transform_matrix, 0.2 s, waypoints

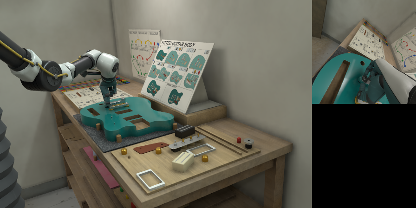R 636 -143 909, 1 0 -100, 76 65 1, 14, tips 17 26 106, 17 67 108, 7 44 74, -10 41 66, -22 39 59. Base. Camera -400 -835 1272, 88 38 -30, 38 -92 -7
matrix: -0.647 0.763 0.008 0.636 0.763 0.647 0.001 -0.143 -0.004 0.006 -1.000 0.909; gripper: 0.014; thumb: 0.017 0.026 0.106; index: 0.017 0.067 0.108; middle: 0.007 0.044 0.074; ring: -0.010 0.041 0.066; little: -0.022 0.039 0.059
base: 0.000 0.000 0.000

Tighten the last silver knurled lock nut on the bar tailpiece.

matrix: -0.647 0.763 0.005 0.635 0.763 0.647 -0.001 -0.142 -0.004 0.003 -1.000 0.908; index: 0.018 0.068 0.108; little: -0.021 0.039 0.059
